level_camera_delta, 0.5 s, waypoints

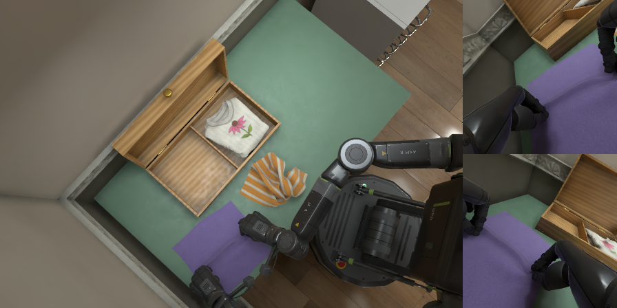R 50 1318 -52, -18 98 -12, -78 -7 62, 0, tips 15 36 125, 25 49 125, 6 49 125, -10 42 57, -22 42 51. L -71 1320 -184, -2 100 2, 73 2 -68, 0, tips 16 -45 125, 25 -47 125, 6 -45 124, -10 -41 57, -22 -41 52. Base. Camera 2115, 0 99 15, 100 0 0

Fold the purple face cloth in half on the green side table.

R501491501500500499501t504538480i492481491m499484490r500500500l500500500 L499489499500500500500t504464480i493516492m498515490r500498499l500500500 B500500500
